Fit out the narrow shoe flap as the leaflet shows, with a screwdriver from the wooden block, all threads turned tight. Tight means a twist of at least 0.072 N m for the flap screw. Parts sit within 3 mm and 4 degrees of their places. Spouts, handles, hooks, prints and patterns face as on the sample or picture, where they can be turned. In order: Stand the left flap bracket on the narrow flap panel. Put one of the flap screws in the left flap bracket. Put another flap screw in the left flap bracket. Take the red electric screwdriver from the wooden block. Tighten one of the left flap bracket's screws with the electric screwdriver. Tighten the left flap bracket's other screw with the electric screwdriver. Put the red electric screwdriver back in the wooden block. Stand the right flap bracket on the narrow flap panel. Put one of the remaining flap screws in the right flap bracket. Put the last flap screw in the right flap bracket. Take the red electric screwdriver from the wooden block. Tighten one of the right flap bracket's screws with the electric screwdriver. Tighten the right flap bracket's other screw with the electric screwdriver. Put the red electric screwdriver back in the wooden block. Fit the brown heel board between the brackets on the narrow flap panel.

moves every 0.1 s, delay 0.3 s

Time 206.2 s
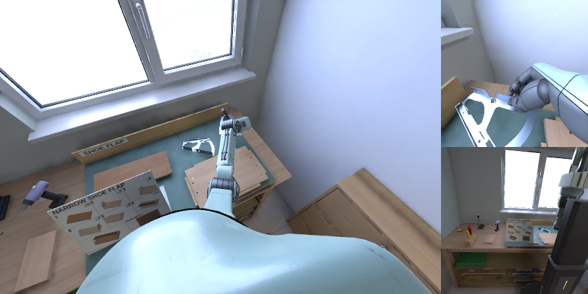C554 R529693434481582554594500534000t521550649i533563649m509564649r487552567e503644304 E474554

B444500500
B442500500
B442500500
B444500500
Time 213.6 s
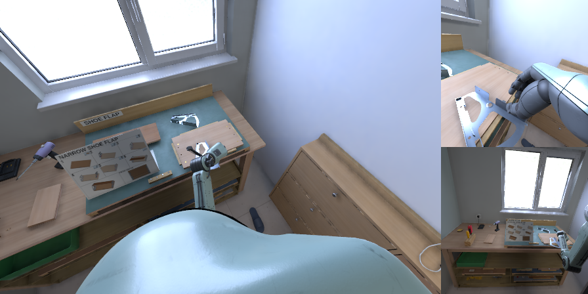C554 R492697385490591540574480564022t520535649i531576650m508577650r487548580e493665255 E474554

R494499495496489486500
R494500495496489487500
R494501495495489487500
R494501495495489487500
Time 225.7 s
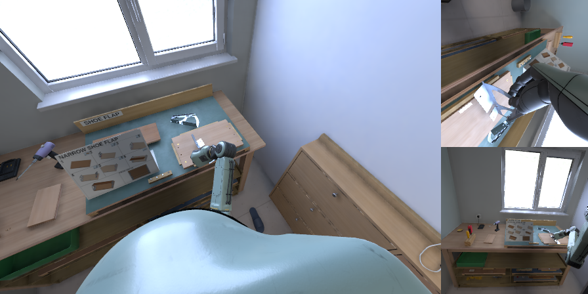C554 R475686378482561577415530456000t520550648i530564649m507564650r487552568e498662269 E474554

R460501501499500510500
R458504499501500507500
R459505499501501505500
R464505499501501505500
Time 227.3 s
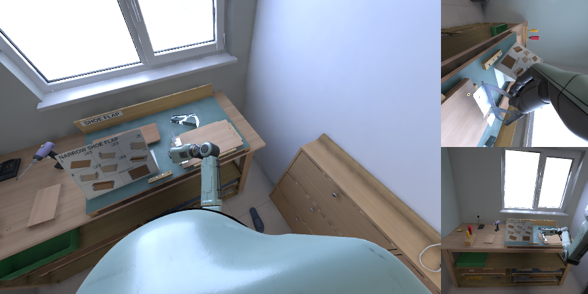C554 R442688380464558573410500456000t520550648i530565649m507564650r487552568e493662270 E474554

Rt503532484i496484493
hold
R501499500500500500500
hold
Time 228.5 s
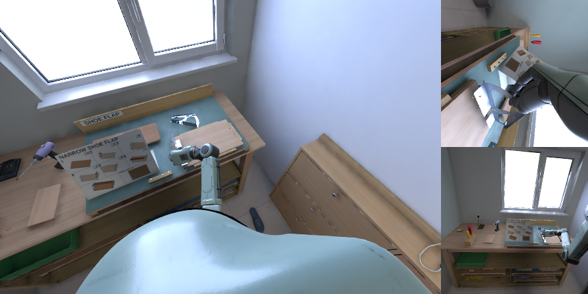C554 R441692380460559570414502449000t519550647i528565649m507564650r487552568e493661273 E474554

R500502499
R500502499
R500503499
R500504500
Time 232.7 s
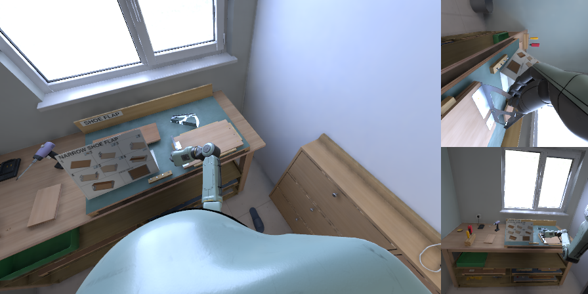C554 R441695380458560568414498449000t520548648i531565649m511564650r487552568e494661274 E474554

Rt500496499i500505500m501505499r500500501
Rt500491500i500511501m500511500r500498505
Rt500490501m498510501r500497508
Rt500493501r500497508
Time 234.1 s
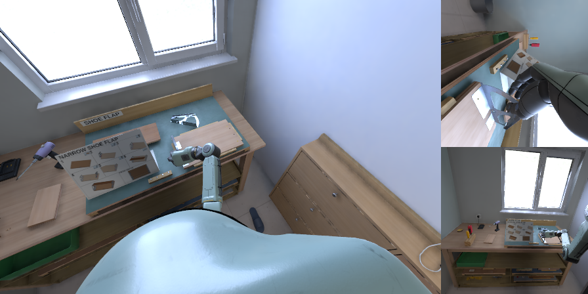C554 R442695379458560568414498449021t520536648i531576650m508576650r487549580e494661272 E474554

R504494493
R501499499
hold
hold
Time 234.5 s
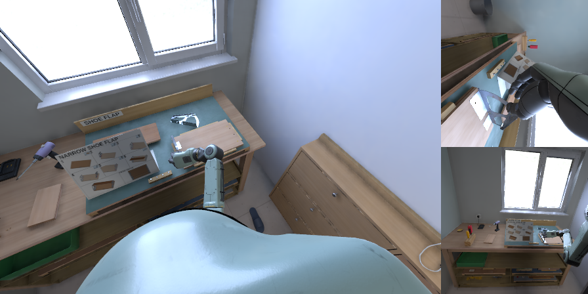C554 R445689373458560568414498449021t520536648i531576650m508576650r487549580e495663268 E474554

hold
R500499499
hold
Re500506500
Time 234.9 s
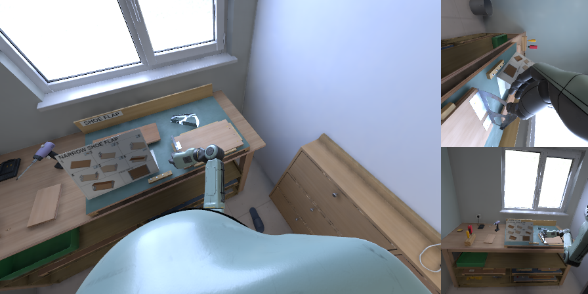C554 R445689373458560568414498449021t520536648i531576650m508576650r487549580e495663267 E474554

Re500512501
R500499500e500515502
Re500515503
Re500517503
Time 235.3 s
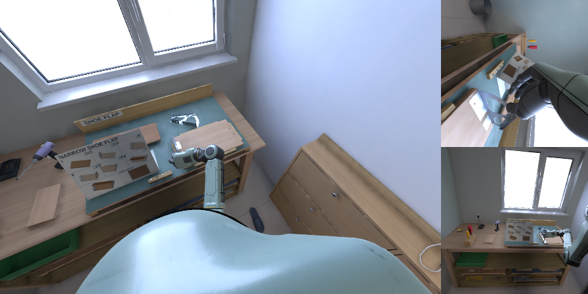C554 R445688373458560568414498449021t520536648i531576650m508576650r487549580e495663268 E474554

Re500518504
Re500517504
Re500515504
Re500513504
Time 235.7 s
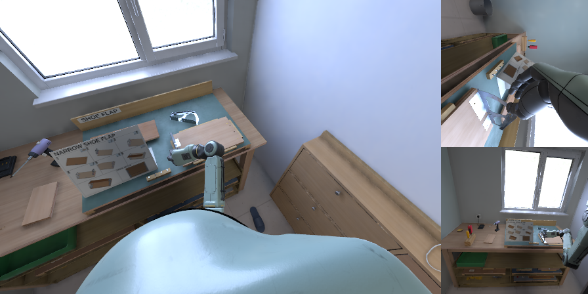C554 R445680373458560568414498449021t520536648i531576650m508576650r487549580e495663269 E474554

R500501500e500510503
Re500507501
hold
R500500500
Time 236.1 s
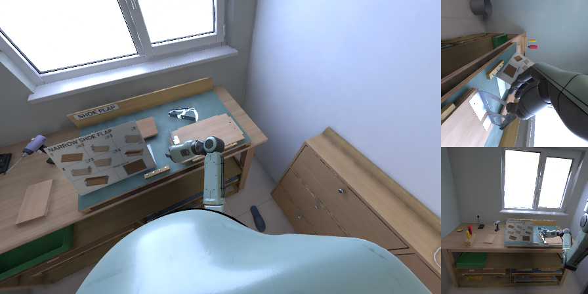C554 R445673373458560568414498449021t520536648i531576650m508576650r487549580e495662271 E474554

hold
hold
hold
Rt499495502i499507502m500496497
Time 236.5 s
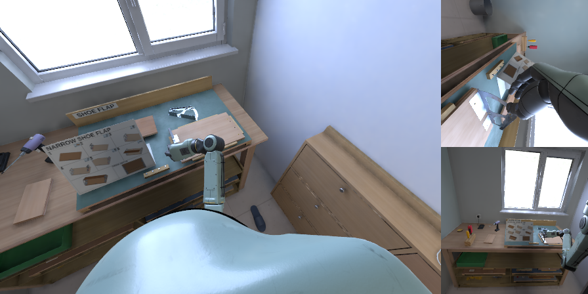C554 R445672373458560568414498449021t520536648i531576650m508576650r487549580e495662271 E474554

R500500500t499480503i497523503m498483483
Rt500466502i493538501m499478463
Rt501462499i494537498m500482451
Rt500469496i493527495m501494460
Rt500482496i494513496
Rm501500492
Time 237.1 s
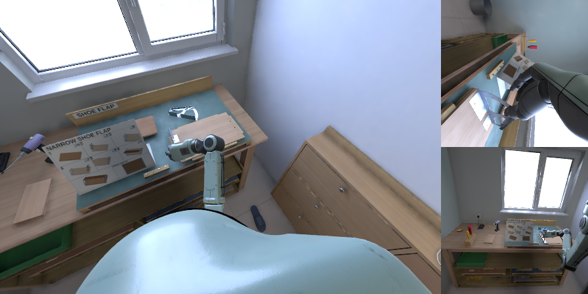C554 R445672373458560568414498449050t519511652i527606653m507555622r487549580e495662271 E474554

Rm501500497
R500499500t500506501i499498500m500500498
R500491500500501500500t500510501i500495501
R500483500t500512501i500492501
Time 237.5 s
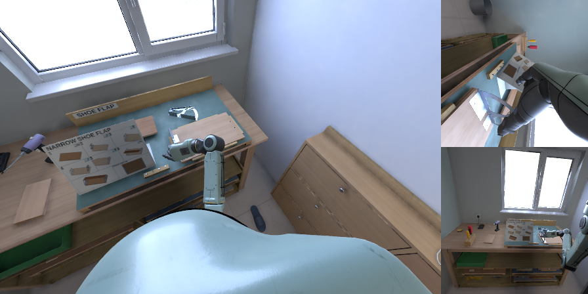C554 R445672373458560568414498449082t519487647i520625648m508552591r487549580e495662271 E474554

R499486500497505500500t500511500i500491501
R498493500495509500500t500511500i500490501
R496498499493512500500t500511500i500490500
R494500499492514500500t500510496i500489500
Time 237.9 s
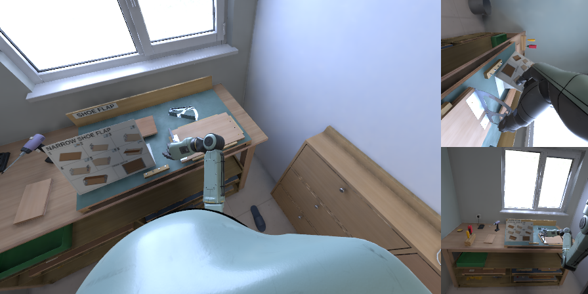C554 R446667373459561568413498450068t520498649i520618650m508553590r487549580e494661272 E474554

R493502499492515500500t501511489i500489496
R492504499491516500500t502511483i500489490
R491506499491515500500t501506487i501490486
R491508498492515500500t501505490i502491484
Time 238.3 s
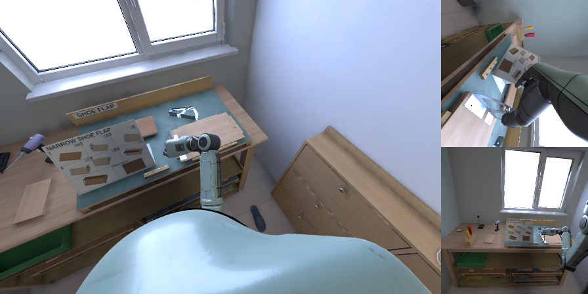C554 R444667373473569567405493469047t520512647i520605650m508553590r487549580e493662269 E474554

R491509498492515500500t501506495i503491490
R491509498492516501500t501509497i502491495
R491509498493516501500t500510499i501490499
R491510498493515501500i501490500
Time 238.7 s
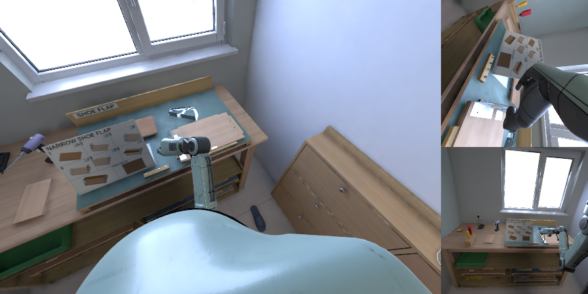C554 R441670372489578562401491494030t522522630i521590633m508553590r487549580e490663266 E474554

R491510498493515501500i500495500
R491511498493516501500t500504500i500495500
R492511498493516501500t501500500i500498499
R492511498493516501500t501504498i502490497m500500498r500500498
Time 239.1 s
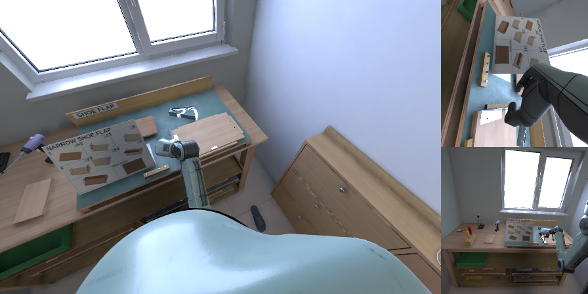C554 R437675371502585553402490519014t522532629i523578631m508553589r487549580e488663264 E474554

R492511498494516502500t500499500i500499500m501500500r500499500
R492512498494516502500t500502500m500500501r500499500
R492513497494516501500t500503500i500499500m500500501r500500501
R492513498495517501500t501510496i502491496m500500497r500501497
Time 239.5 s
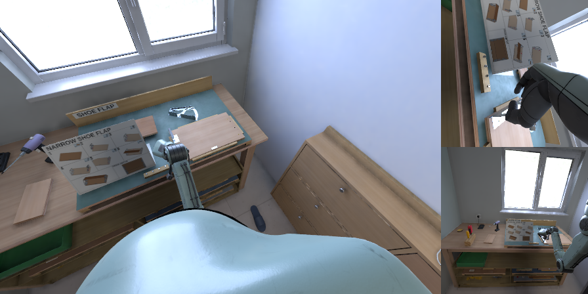C554 R434680369512590541411492544008t523536628i524572629m508553588r487549579e486663263 E474554

R493514498495517502500t500501500i500501500m500500501r500501500
R493513497495517502500i499504502m500500501r500500501
R493514497495517501500
R493515497496516501500
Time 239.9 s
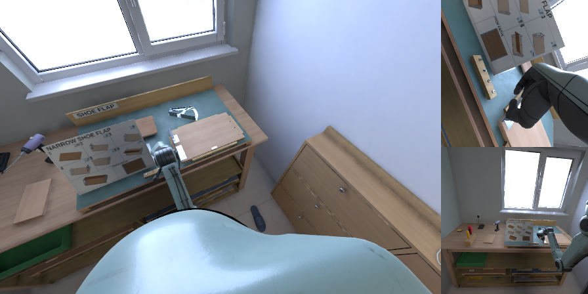C554 R431686368519594529425495566000t523541626i525568628m508553588r487549578e483663264 E474554

R495514497497515501500
R496512497497513501500
R497509498498510501500
R498506499499507501500
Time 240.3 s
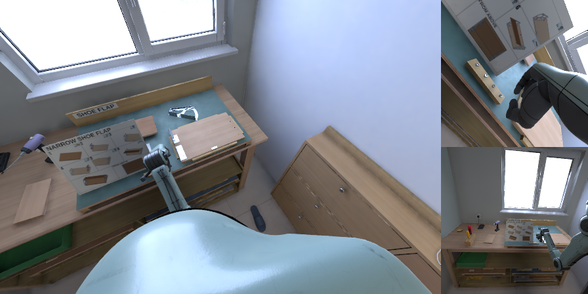C554 R428693366523596517445499583007t523538628i524574631m508552590r487548580e480662265 E474554

hold
hold
hold
hold
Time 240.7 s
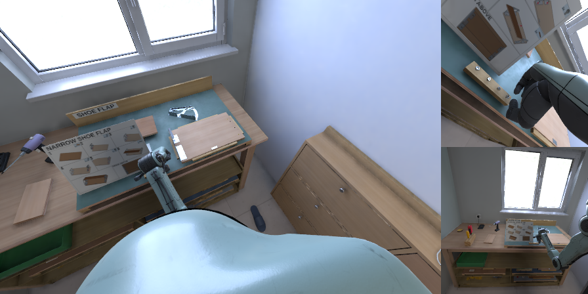C554 R427697365524597511457500590007t523538628i524574631m508552590r487548580e479662265 E474554

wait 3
R497503499
R494505498
R494507498
R497507499
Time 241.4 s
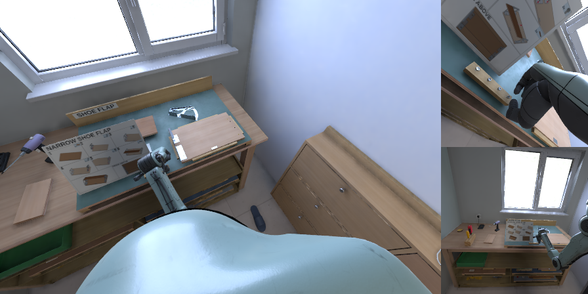C554 R427697365524597511457500590007t523538628i524574631m508552590r487548580e479662265 E474554

R499505499
hold
hold
hold
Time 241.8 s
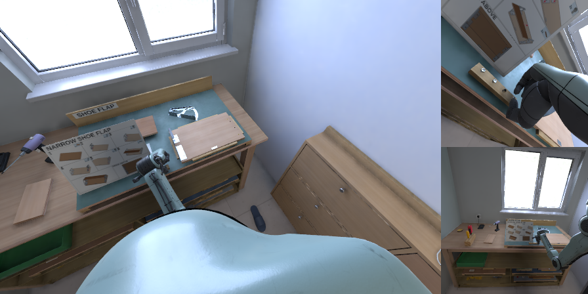C554 R425700364524597511457500590007t523538628i524574631m508552590r487548580e478662265 E474554

Rt500504501i501496500
Rt500506501i501495500
Ri501495500
Ri500495500
Rt499503500i500495500
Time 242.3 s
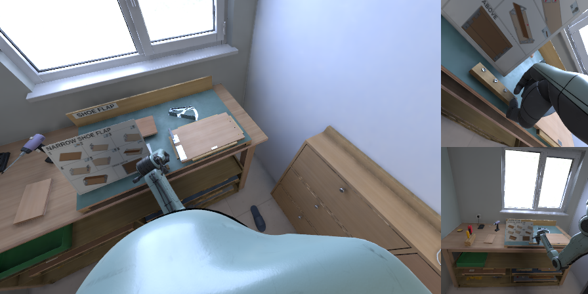C554 R425700364524597511456500590002t523541629i524571631m508552590r487548580e478662265 E474554

Ri500495500
Rt500504500i501495500
Rt501501498i501498498r500500499
Rt501504497i501496497m500500497r500500497
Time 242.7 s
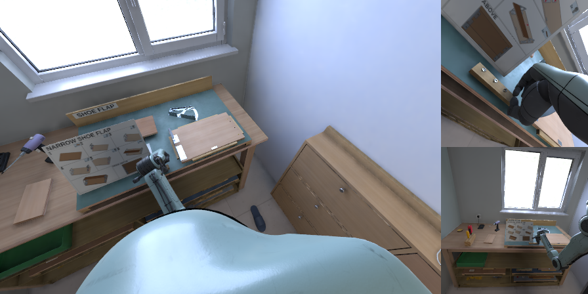C554 R425700364524597511456500590000t522544629i525566631m508552590r487548580e478662265 E474554

Rt501506495i501494495m500500496r500500496
hold
Rt501507496i501493496m500500496r500500496
Rt501505498i501495498m500500496
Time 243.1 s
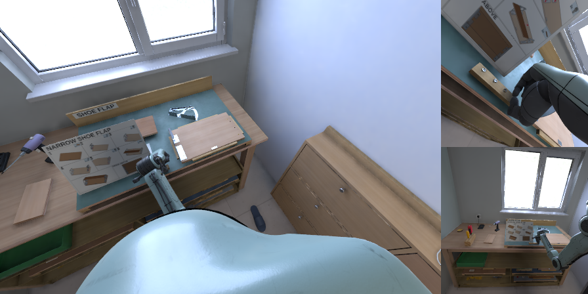C554 R425700364524597511456500590000t522544629i525566631m508553587r487548577e478662265 E474554

Rt500504499i500497499m500500496r500500497
Rm500500496r500501497
hold
Rr500501498
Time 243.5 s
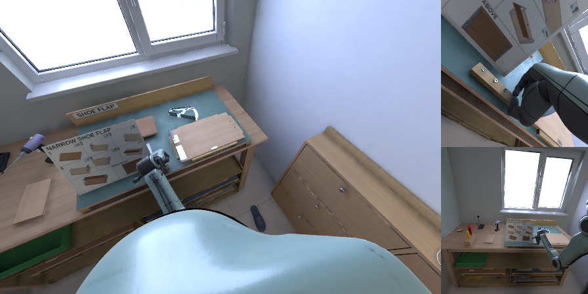C554 R425700364524597511456500590000t522544629i525566631m508553582r487548573e478662265 E474554

hold
hold
R500496500
R500491500
R500489500
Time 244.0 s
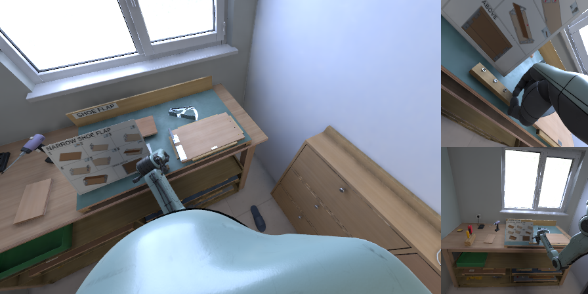C554 R425700364524597511456500590000t522544629i525566631m508553580r487550571e478662265 E474554

R501489499500500501500
R506486495500501503500
R512484490501501505500
R524487483500502507500i501496497r500501500
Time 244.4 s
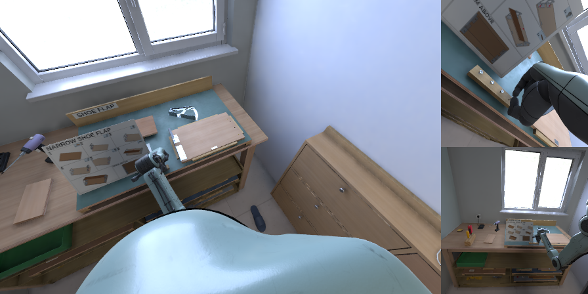C554 R425696364523597511457500590000t522544629i525566631m508553580r487550571e478662265 E474554

R537492478499503507500t501504498i501495497m500501499
R546496482498505506500t501505498m500501498r500501499
R550498492497506505500t501506497i501494497m500501497r500501498
R548499510497507505500
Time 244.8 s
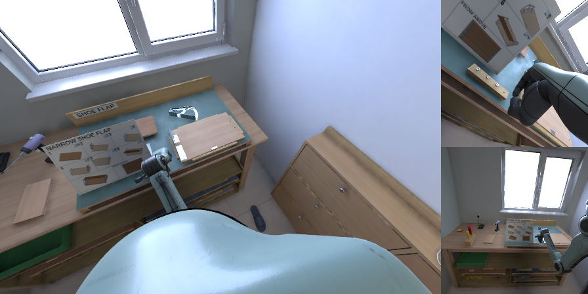C554 R435690357514598511459496591000t522544629i525566631m508553579r487550570e486664257 E474554

R542500528497507506500t501507496i502493496r500501498
R528501542498506506500m500500499
R513501549498504506500i501493496
R500501549498501505500
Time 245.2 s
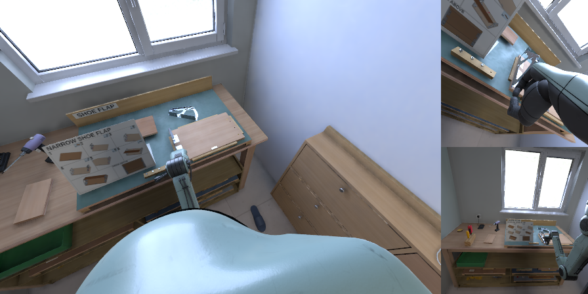C554 R455689360505600506469496595000t522544629i525566631m508554577r487551568e491665254 E474554

R490502545498499504500
R484507530497498503500
R483512514497498502500
R486513502
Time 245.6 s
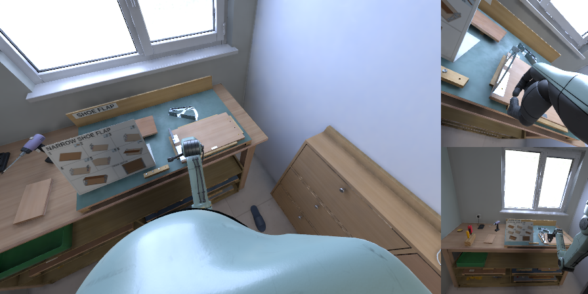C554 R456690381497600502471497596000t523544629i525566631m508554576r487552568e488661272 E474554

R489511496
R494506496t500506497i501494496
R498502499t500504498i501496497
Rt500503499i501496498m500500501r500499501
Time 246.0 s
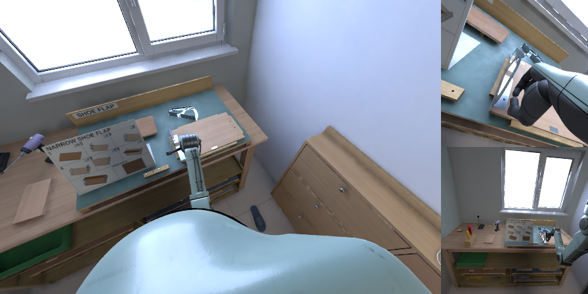C554 R451695384495600499470500595000t523544629i525566631m508554576r487552568e487660276 E474554

Rm500500502r500499502
Rm500499503
Rr500499502
hold
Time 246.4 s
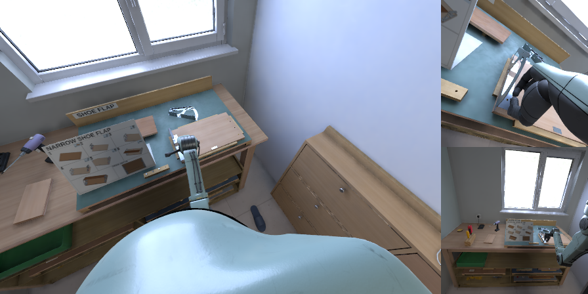C554 R450696383495600499470499595000t522544629i525566631m508554577r487551569e487660275 E474554

hold
R498501498
R496502496
R496502497
R498501499
hold
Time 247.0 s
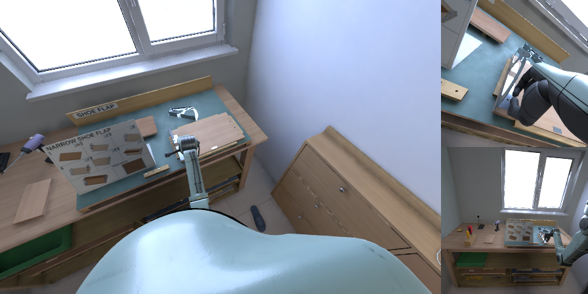C554 R449696383495600499470499595000t522544629i525565631m508553579r487550570e486660275 E474554

hold
hold
hold
hold
R500501500
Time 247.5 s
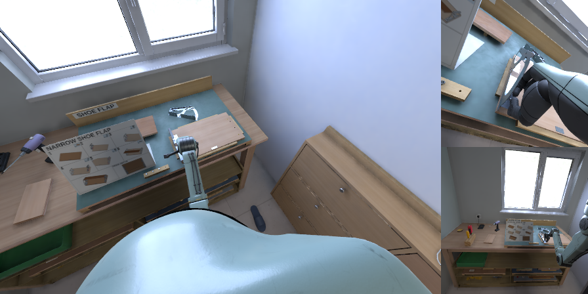C554 R449697382495600499470499595000t522544629i525565631m508553579r487550570e486660275 E474554

R500502500
R500502500
R500501500
hold
hold
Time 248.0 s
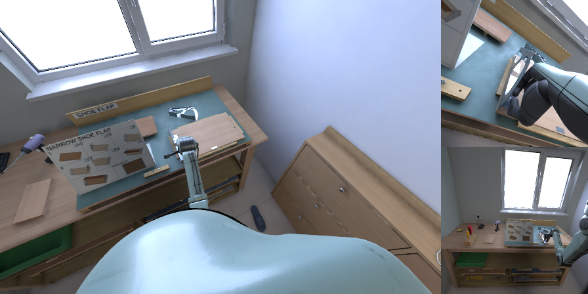C554 R449697382495600499470499595000t522544629i525565631m508553579r487550570e486660275 E474554

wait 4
R501501500
hold
R500501500
hold
hold
hold
